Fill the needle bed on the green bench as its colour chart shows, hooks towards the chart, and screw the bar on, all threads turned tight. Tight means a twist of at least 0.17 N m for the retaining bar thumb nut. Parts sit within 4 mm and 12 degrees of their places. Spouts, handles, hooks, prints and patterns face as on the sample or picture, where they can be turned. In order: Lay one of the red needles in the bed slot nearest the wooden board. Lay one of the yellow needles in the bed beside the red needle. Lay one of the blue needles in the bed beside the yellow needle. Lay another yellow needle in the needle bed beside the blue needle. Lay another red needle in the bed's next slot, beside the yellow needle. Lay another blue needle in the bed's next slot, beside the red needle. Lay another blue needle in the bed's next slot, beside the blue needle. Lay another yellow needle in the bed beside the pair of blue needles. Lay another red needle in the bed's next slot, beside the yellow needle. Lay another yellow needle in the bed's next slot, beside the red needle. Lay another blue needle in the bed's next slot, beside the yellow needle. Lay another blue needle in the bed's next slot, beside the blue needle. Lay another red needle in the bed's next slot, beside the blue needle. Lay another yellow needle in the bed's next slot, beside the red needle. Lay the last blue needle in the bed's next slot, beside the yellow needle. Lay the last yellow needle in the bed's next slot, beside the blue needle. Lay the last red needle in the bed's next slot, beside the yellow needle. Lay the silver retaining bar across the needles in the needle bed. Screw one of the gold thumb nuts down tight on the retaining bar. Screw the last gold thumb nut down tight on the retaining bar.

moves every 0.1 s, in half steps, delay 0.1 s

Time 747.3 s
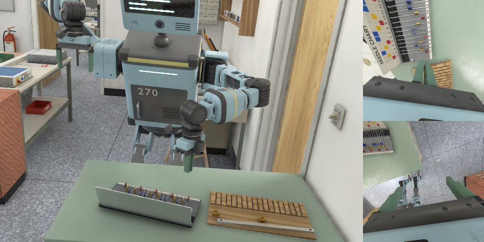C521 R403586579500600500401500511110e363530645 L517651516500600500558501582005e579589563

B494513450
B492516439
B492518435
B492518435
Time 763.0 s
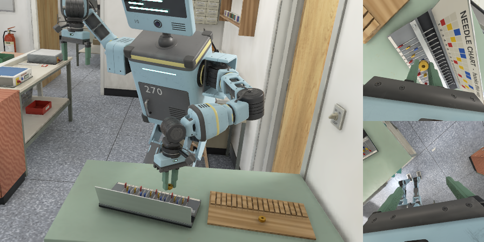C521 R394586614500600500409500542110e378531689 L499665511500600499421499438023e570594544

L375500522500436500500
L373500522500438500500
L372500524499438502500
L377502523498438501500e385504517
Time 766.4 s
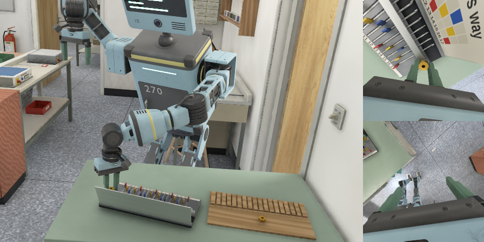C521 R394585614500600500409500542110e378530689 L450678519499600499411498455023e520605548

L503504505501616498500
L503504503501618498500
L503504503501618498500
L503504503499618498500
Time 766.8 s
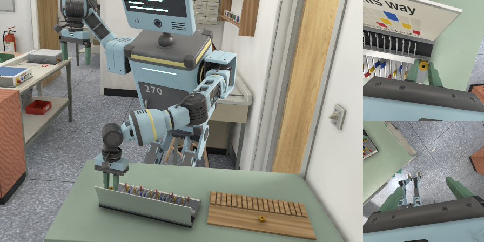C521 R394586614500600500409500542110e378530689 L450678519498600499412499548023e521605548

L503504503499616496500
L503504503499618496500
L504504501499618496500
L504504501499616498500
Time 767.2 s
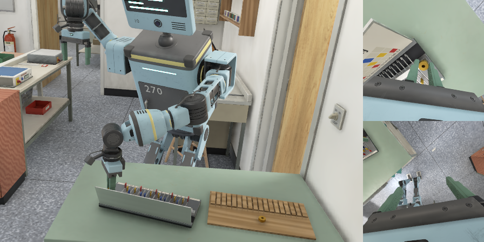C521 R394585614500600500409500542110e378530689 L450678519498600499468500595023e521605548

L504504501499616498500
L504504501499618498500
L504504501497618497500
L504504499497616497500
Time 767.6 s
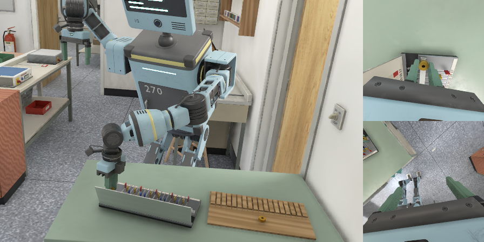C521 R394585614500600500409500542110e378530689 L450678520498600499551502586023e520605548

L504504499499616498500
L502504499499618498500
L502504499499618498500
L502504499499618498500
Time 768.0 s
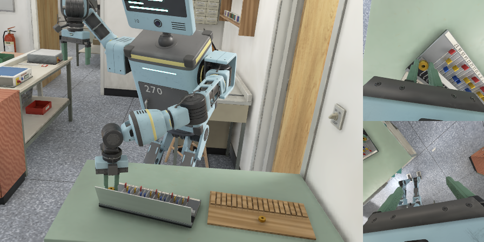C521 R394585614500600500409500542110e378530689 L450678520498600499600502508023e520605548

L502504501499616498500
L502504501499614498500
L502504501499598498500
L502504501499576498500
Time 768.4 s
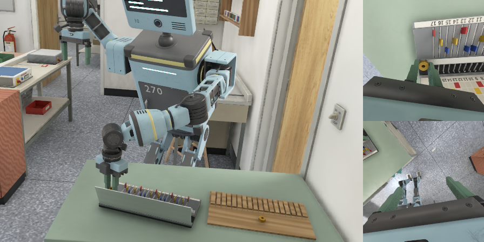C521 R394585614500600500409500542110e378530689 L450679520498600499573501431023e521605548

L500504500499544498500
hold
hold
hold
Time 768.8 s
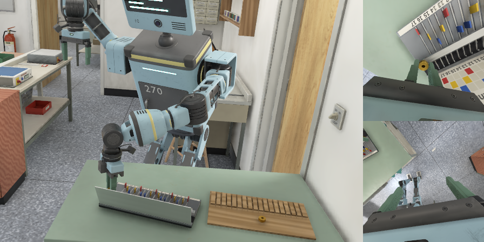C521 R394585614500600500409500542110e378530689 L450679520498600499552500415023e520605548

L500504500498502499510
L500504500498502499507
hold
hold
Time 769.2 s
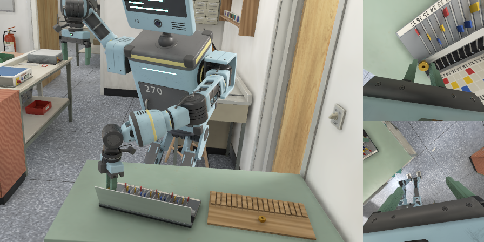C521 R394585614500600500409500542110e378530689 L450679520498600499552500414030e521605548

L502500501500480500500
L502500501500448500500e499492498
L500500500500420500500
L500500500500398500500
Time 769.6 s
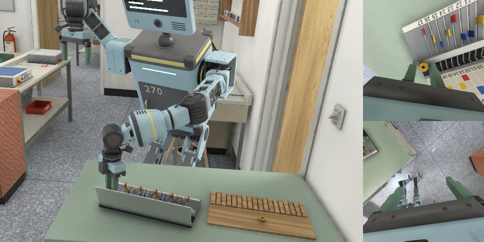C521 R394586614500600500409500542110e378530689 L450679520499600498571500430030e520605548

L500500500499386502500
L500500500499384502500
L500500500501384502500
L500500500501382502500
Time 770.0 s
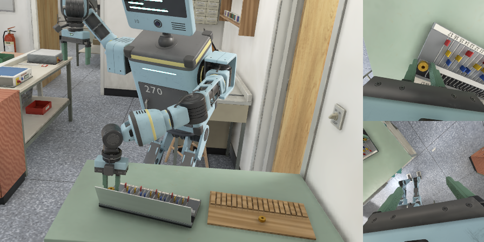C521 R394585614500600500409500542110e378531689 L450679520499600498600501505030e520604548

L500500500501382502500
L500500500499382502500
L502500501499382502500
L500500500499384502500
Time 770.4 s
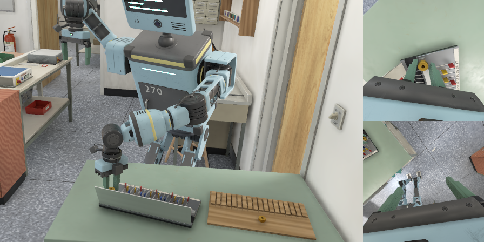C521 R394585614500600500409500542110e378531689 L450679520499600498560502580030e520605548

L500500500501384502500
L500500500501384502500
L500500500500382500500e498496501
L500500500500382500500
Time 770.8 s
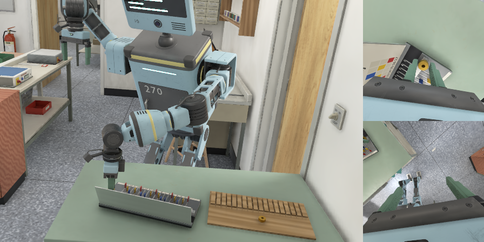C521 R394585614500600500409500542110e378531689 L450679520499600498479501598030e521605548

L498500499499382502500
L500500500501382502500
L500500500501382502500
L502500501500384500500
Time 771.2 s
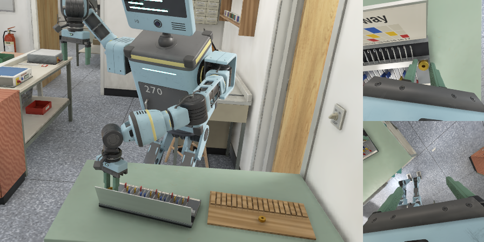C521 R394585614500600500409500542110e378531689 L450679520499600499412499547030e520605548

L500500500500384500500
L500500500499382502500
L500500500499382502500
L500500500501382502500e498496499
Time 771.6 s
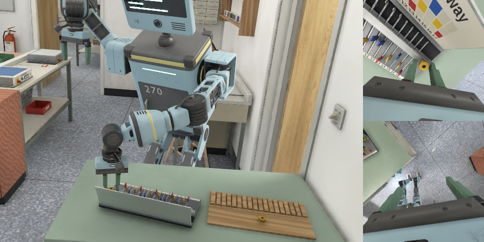C521 R394585614500600500409500542110e378531689 L450679520499600498407498463030e521606548

L500500500501382502500
L500500500500384500500
L499502502502394501500
L500500500502412501500
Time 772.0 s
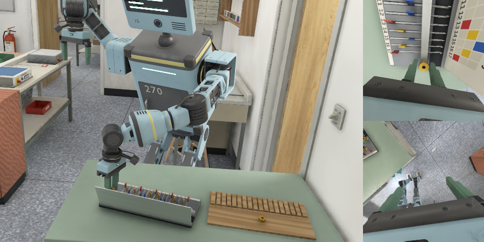C521 R394585614500600500409500542110e378530689 L450679520499600499467498406030e521605548

L502500499500440500470
L500500500500472500500
hold
hold
